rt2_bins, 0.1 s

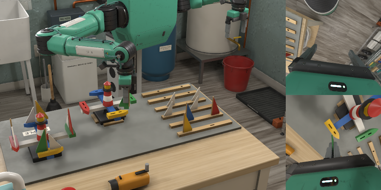R 548 -479 998, 0 1 -100, -78 62 1, 3. L 470 261 1094, 0 1 -100, 0 100 1, 110. Base. Camera 1748 -1349 1833, -68 55 -48, 62 78 1

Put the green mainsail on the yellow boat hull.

0 121 119 127 129 128 149 255 128 128 128 128 128 128 0 128 128 128
